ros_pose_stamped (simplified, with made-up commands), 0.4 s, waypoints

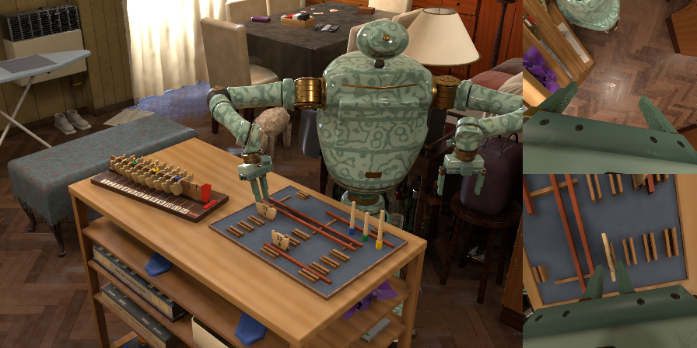R 377 -402 80, 21 21 -95, 69 -72 0, 23. L 371 234 95, 0 0 -100, 0 100 0, 110. Base. Camera 1999 -391 1016, -88 -1 -47, 0 100 -1
right_pose: {position: {x: 0.3775, y: -0.4021, z: 0.0801}, orientation: {x: -0.918, y: -0.367, z: -0.140, w: 0.057}}
right_gripper: {position: 0.0225}
left_pose: {position: {x: 0.3714, y: 0.2344, z: 0.0952}, orientation: {x: 0.000, y: -1.000, z: 0.000, w: 0.000}}
left_gripper: {position: 0.1100}
base: {forward: 0.0000, left: 0.0000, turn_left: 0.000}

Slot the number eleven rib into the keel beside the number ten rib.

right_pose: {position: {x: 0.3771, y: -0.4031, z: 0.0592}, orientation: {x: -0.917, y: -0.370, z: -0.139, w: 0.057}}
right_gripper: {position: 0.0185}
left_pose: {position: {x: 0.3712, y: 0.2344, z: 0.0953}, orientation: {x: 0.000, y: -1.000, z: 0.000, w: 0.000}}
base: {forward: 0.0000, left: 0.0002, turn_left: 0.000}
